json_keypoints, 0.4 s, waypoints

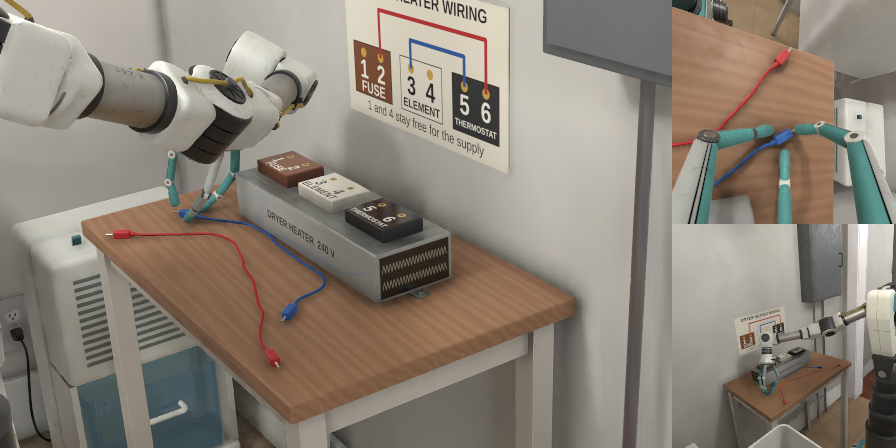R 504 296 17, -30 38 -88, 47 85 21, 35, tips 0 -23 199, 21 12 199, -19 13 199. Camera -251 -1286 719, 51 77 -40, 82 -57 -6
{"arm": {"points": [539.7, 249.9, 121.9, 491.0, 272.3, 11.1, 516.9, 318.9, 22.6], "thumb": [0.0, -23.4, 199.3], "index": [21.1, 12.2, 199.4], "middle": [-19.5, 12.5, 198.6]}}

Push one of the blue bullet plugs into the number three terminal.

{"arm": {"points": [538.9, 250.4, 117.4, 490.7, 273.9, 6.9, 515.4, 318.2, 17.7], "thumb": [0.0, -21.0, 199.0], "index": [18.1, 10.7, 199.4], "middle": [-18.8, 10.0, 199.5]}}
